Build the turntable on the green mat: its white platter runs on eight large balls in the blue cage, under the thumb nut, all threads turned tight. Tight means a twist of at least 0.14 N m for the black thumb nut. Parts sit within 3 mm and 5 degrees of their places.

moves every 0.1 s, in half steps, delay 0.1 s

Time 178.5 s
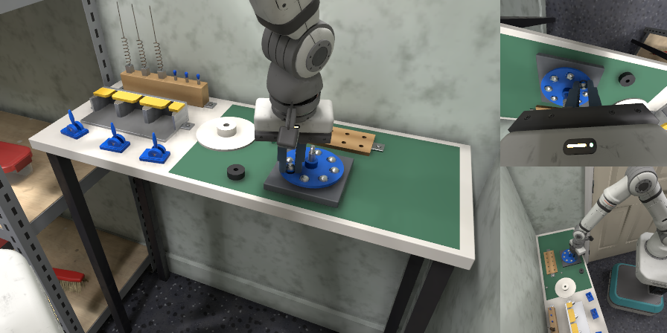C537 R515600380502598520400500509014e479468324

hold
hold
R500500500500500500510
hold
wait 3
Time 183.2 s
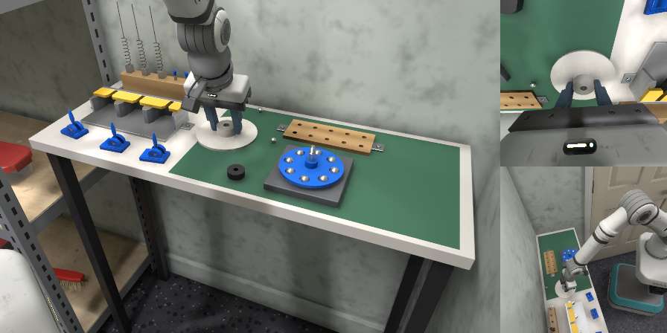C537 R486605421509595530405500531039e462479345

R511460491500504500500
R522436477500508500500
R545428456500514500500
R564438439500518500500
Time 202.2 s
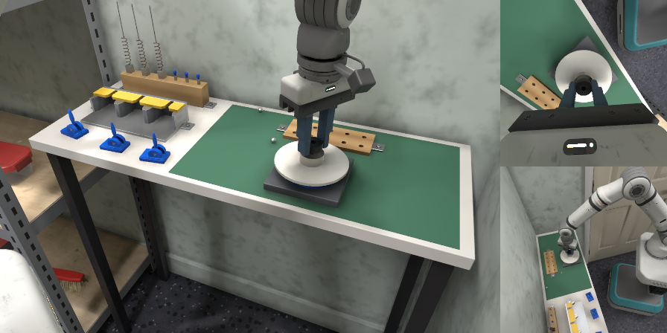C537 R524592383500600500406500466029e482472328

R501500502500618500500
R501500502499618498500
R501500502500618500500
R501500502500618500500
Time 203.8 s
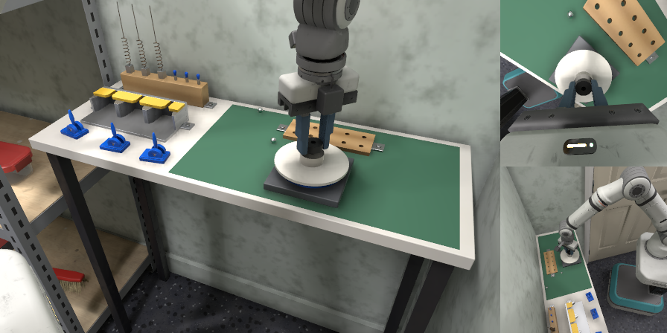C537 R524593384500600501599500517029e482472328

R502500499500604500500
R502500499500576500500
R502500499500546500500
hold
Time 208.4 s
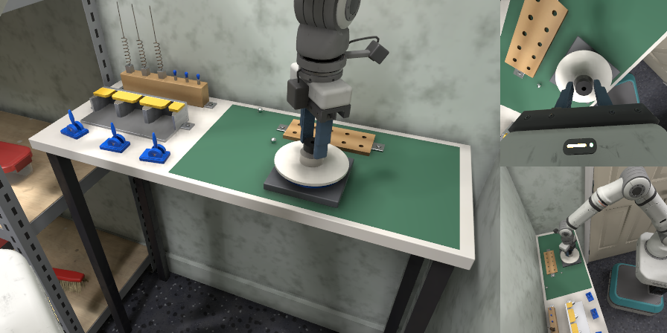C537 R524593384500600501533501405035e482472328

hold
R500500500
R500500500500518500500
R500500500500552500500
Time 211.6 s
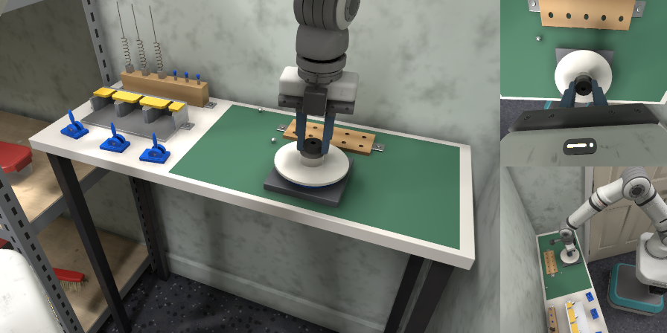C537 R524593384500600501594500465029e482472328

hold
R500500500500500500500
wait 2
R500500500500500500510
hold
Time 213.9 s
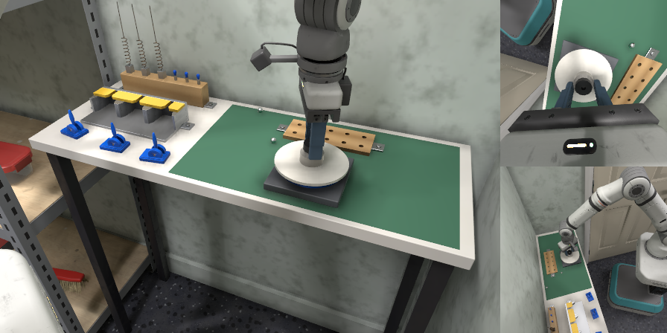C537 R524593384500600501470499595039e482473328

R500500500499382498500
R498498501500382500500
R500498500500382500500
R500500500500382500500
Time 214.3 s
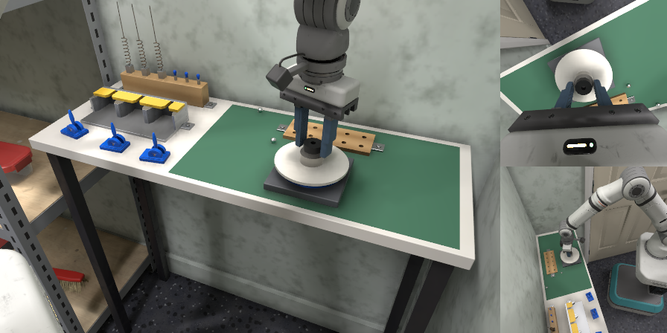C537 R524593384500600501414500551039e482473328

R500500500500382500500
R500500500500382500500
R500500500500382500500
R499500498500382500500
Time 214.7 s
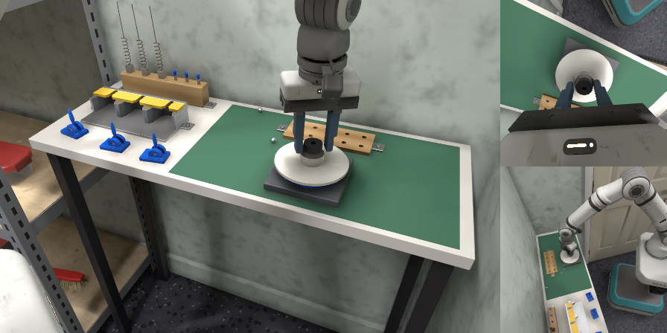C537 R524593384500600501404500471039e482473328

R500500500500382500500
R500498500500382500500
R500498500499382498500
R500500500500382500500
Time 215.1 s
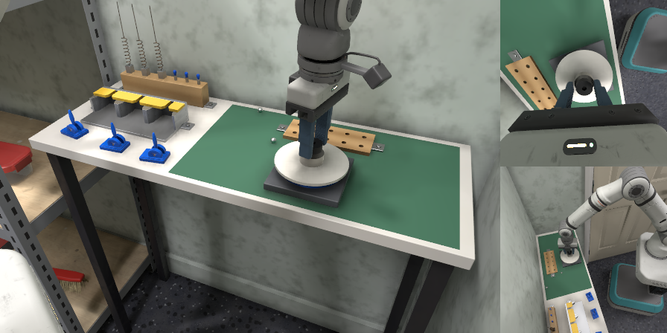C537 R524593384500600500457500410039e482473328

R499500498500382500500
R500500500500398500500
R500498500502424499500
R500500500500456500500
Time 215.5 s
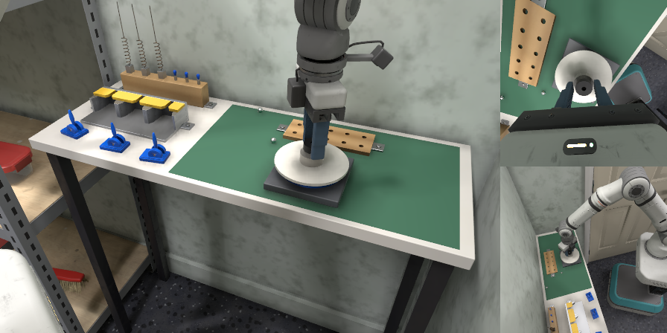C537 R524593384500600500526500403039e482473328

R500500500500480500500
R500500500
hold
R499498498500502500479
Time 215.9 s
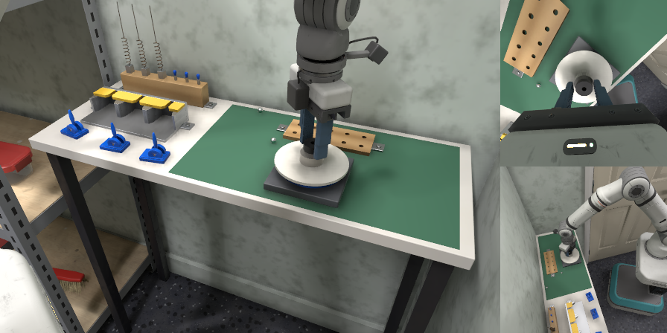C537 R524593384500600500534500406039e482473328

hold
R500500500
hold
hold
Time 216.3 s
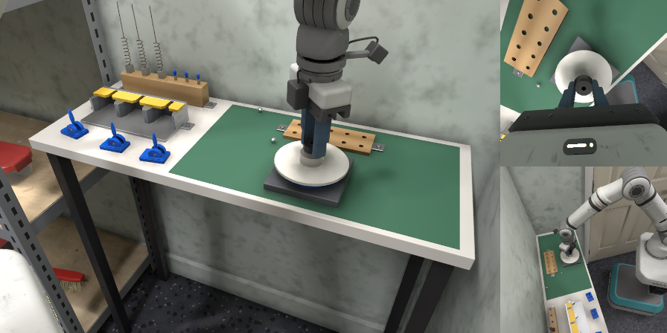C537 R524593384500600500534500406029e482473328

hold
R500500500500520500500
R500500500500554500500
R500500500500586500500
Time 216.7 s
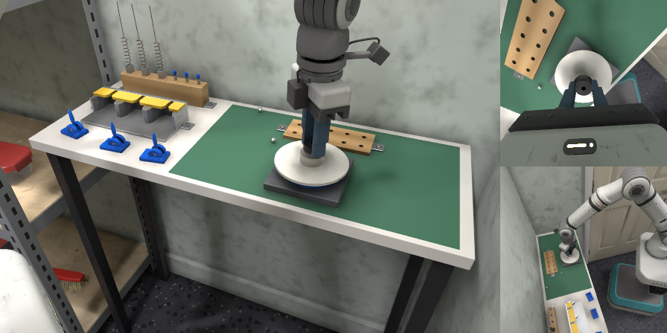C537 R524593384500600500518500402029e482473328

R500500500500606500500
R500500500500614500500
R501500502500618500500
R501500502500618500500
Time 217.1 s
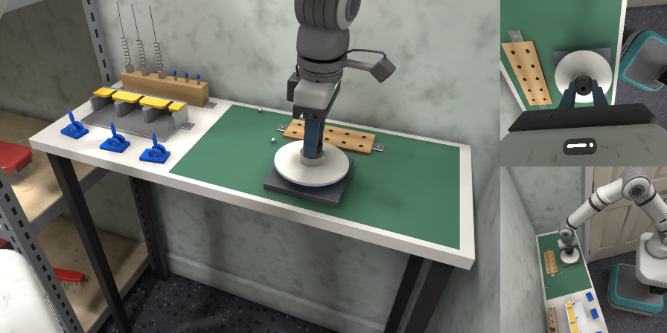C537 R524593383500600500444500417029e482473328

R501500502500618500500
R501500502500618500500
R501500502500618500500
R501500502502618499500
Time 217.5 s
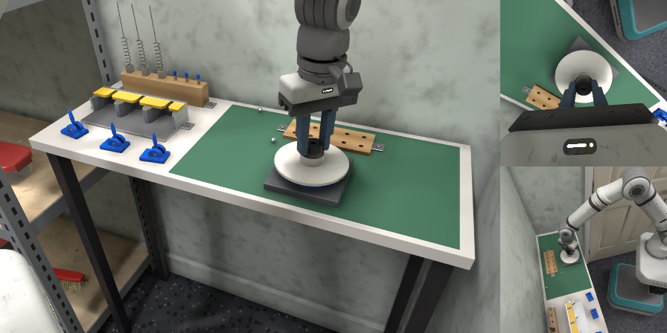C537 R524593383500600500400500495029e482473328

R501500502502618499500
R501500502500618500500
R501500502500618500500
R501500502500618500500
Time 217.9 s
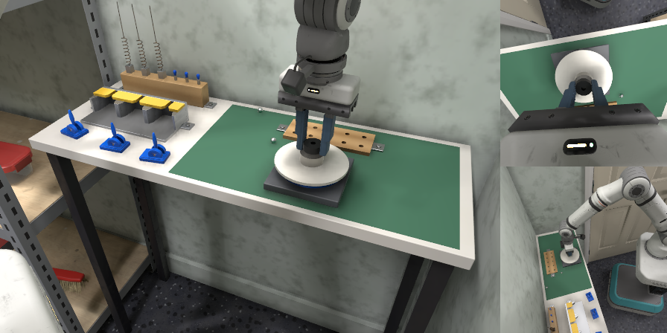C537 R524593383500600500422500563029e482473328

R501500502500618500500
R501500502500620500500
R501500502500618500500
R503500500500618500500
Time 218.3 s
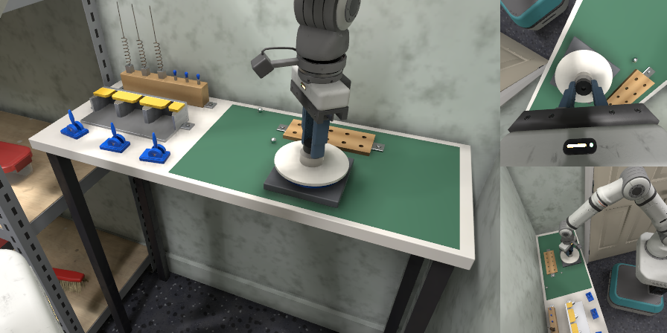C537 R524593384500600501494499600029e482473328

R503500500500618500500
R503500500500618500500
R503500500500618500500
R503500500500618500500
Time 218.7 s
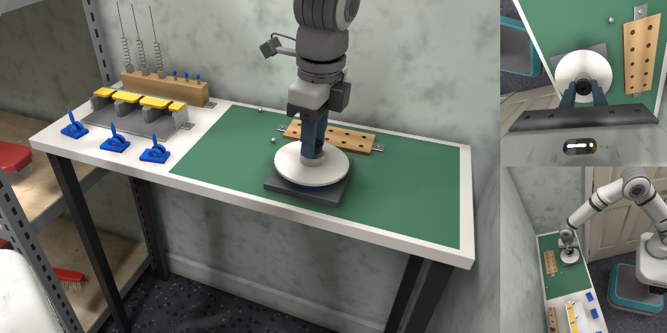C537 R524593384500600501570499572029e482473328

R503500500500618500500
R503500500500618500500
R502500499500618500500
R502500499500604500500
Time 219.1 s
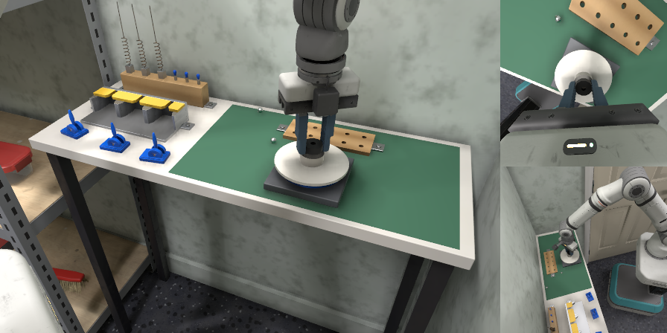C537 R524593384500600500600500497029e482473328

R500500500500576500500
R500500500500546500500
hold
hold
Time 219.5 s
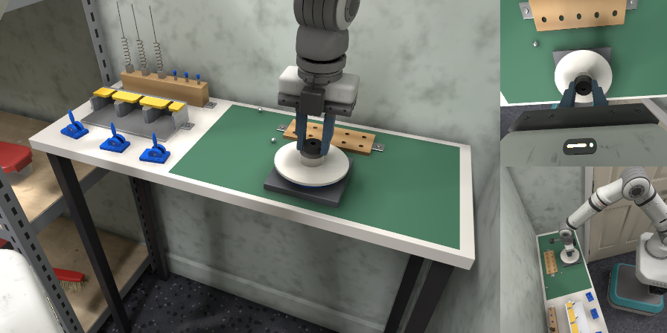C537 R524593384500600500592500460029e482473328

hold
R500500500500500500510
hold
hold
hold
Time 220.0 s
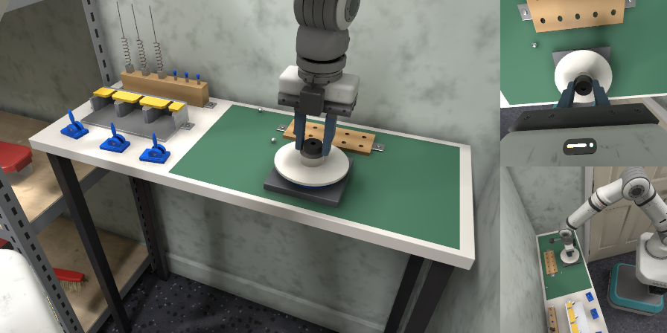C537 R524593384500600500592500460039e482473328

hold
hold
R500500500500478500500
R500500500500438500500
R500500500500404500500
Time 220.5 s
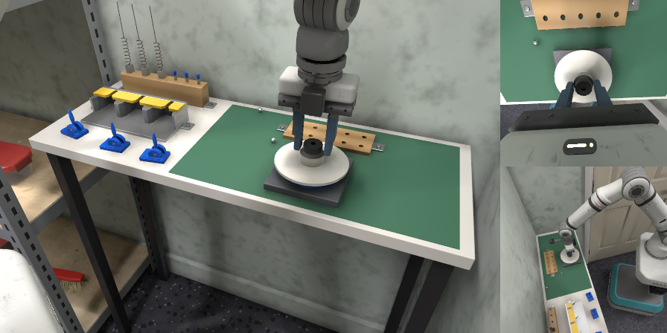C537 R524593384500600500598500478039e482473328

R500500500500388500500
R500498500500382500500
R500498500500382500500
R500500500500382500500
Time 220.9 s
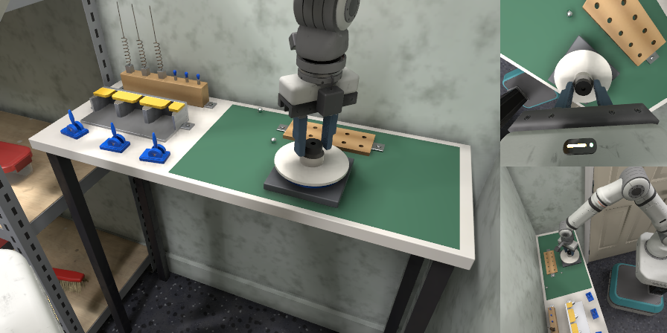C537 R524593384500600500583499555039e482473328

R500500500500382500500
R499500498500382500500
R499500498500382500500
R500500500498382501500
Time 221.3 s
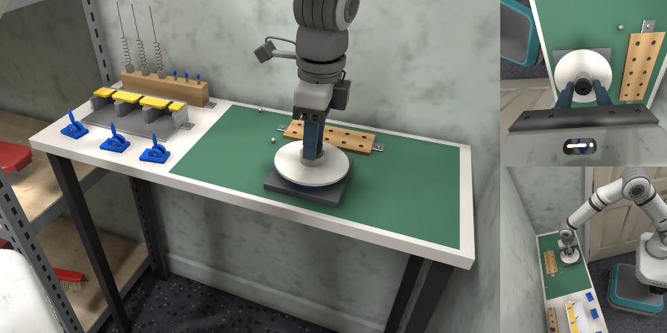C537 R524593384501600501516499599039e482473328

R500500500498382501500
R500500500500382500500
R499498498500382500500
R500498500500382500500
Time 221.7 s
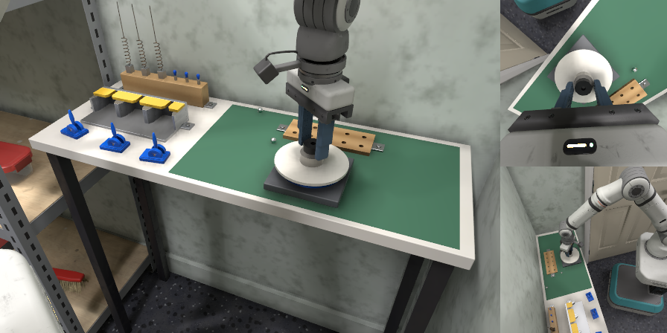C537 R524593384500600501438500578039e482473328

R500500500500382500500
R500500500500382500500
R500500500500382500500
R500500500500382500500
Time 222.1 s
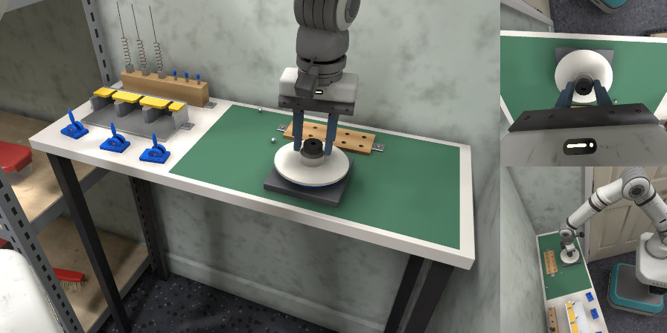C537 R524593384500600501400500507039e482473328

R500500500500382500500
R502500499500382500500
R500498500500382500500
R500500500500382500500
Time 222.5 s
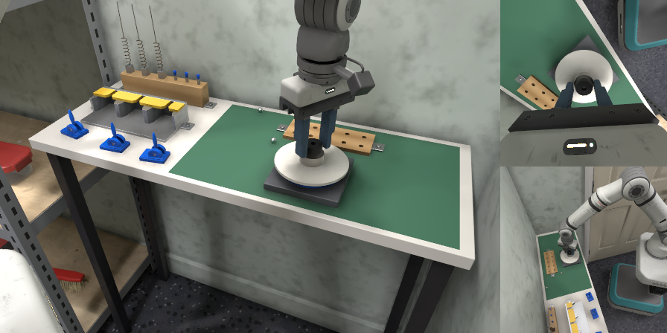C537 R524593384500600500428500431039e482473328

R500498500500382500500
R500500500500382500500
R500500500500382500500
R500500500500398500500
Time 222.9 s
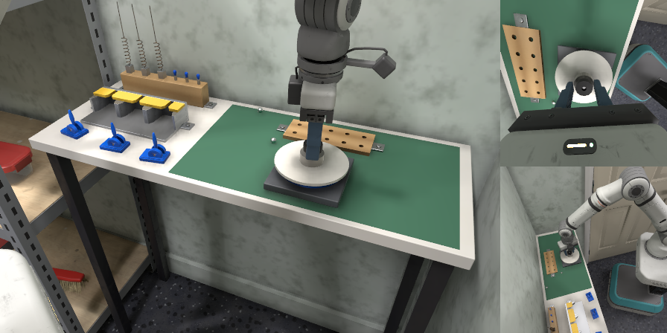C537 R524593384500600500512500401039e482473328

R500498500502424499500
R499498498502454499500
R499500498500480500500
hold
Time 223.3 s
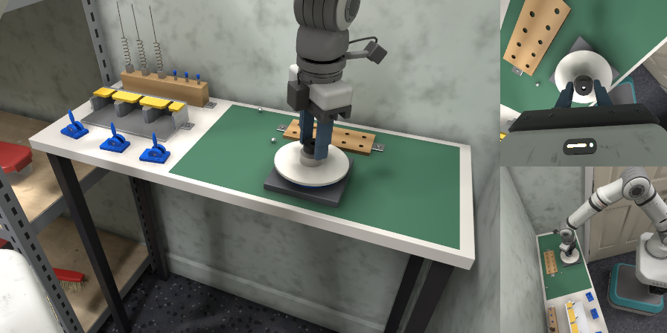C537 R524593384500600501539500408039e482473328

hold
R500498500500500500479
hold
hold
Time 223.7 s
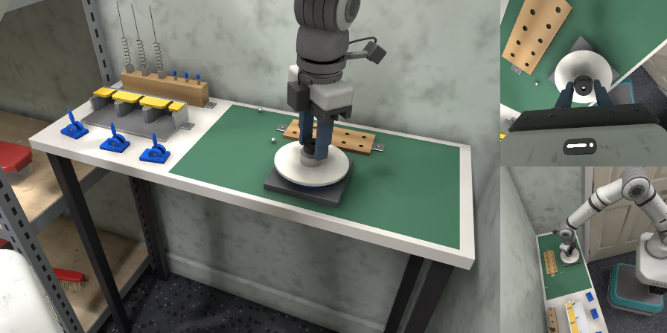C537 R524593384500600500539500408037e482473328

hold
hold
hold
R500500500500516500500
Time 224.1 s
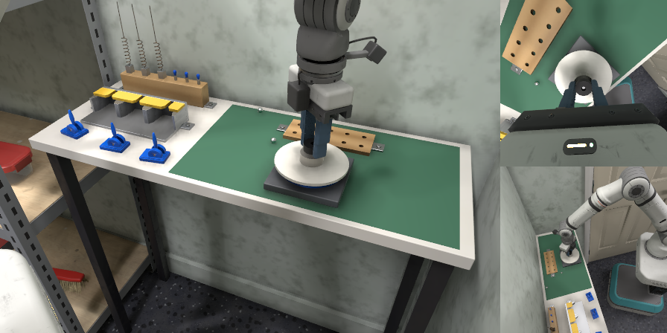C537 R524593384500600500539500408029e482473328

R500500500500546500500
R500500500500576500500
R500500500500600500500
R500500500500612500500
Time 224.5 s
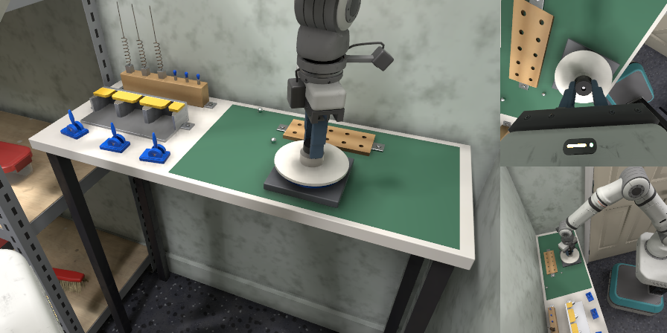C537 R524593384500600500493500400029e482473328

R500500500500618500500
R500500500500618500500
R500500500500618500500
R501500502500618500500
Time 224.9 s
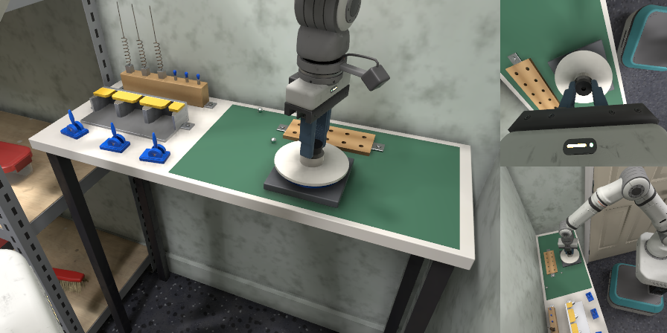C537 R524593383500600500422500437029e482473328

R501500502500618500500
R501500502500618500500
R501500502500618500500
R501500502500618500500
